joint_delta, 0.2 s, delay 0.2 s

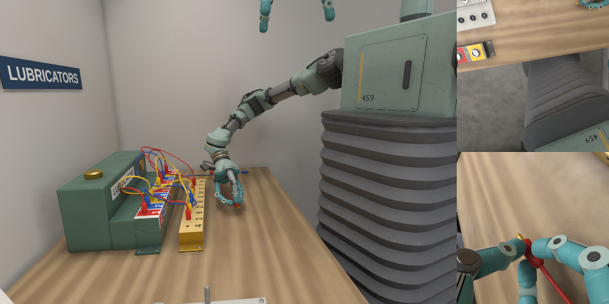R joints 41 68 -72 99 139 -54 108, 396 -256 41, 6 76 -64, -6 -64 -77, 11, tips 0 -16 148, 12 1 143, -12 0 144. L joints 130 9 -85 84 -98 129 -54, 383 -22 518, 0 0 -100, 0 -100 0, 142, tips 0 82 147, 71 -41 147, -71 -41 147. Torso joints 473. Base. Camera 713 440 384, -39 -89 -23, -91 40 -3

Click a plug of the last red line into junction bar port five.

R517516502524501491527489t500502499i482497490m519496489 B500500500
